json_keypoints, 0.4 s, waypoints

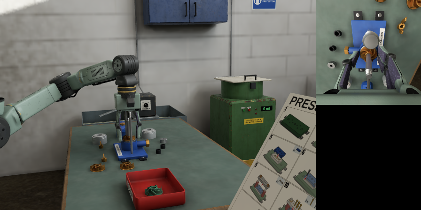R 694 -17 66, 0 0 -100, -100 -4 0, 52. Base. Camera 582 -1113 370, 19 96 -18, 98 -20 -3
{"arm": {"points": [694.6, -16.4, 185.8, 730.6, -15.2, 65.7, 658.2, -18.0, 65.8]}, "base": [0.0, 0.0, 0.000]}

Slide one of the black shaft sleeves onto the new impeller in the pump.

{"arm": {"points": [694.5, -16.1, 193.7, 734.0, -15.0, 73.7, 654.5, -18.0, 73.8]}, "base": [-0.1, -0.1, 0.000]}
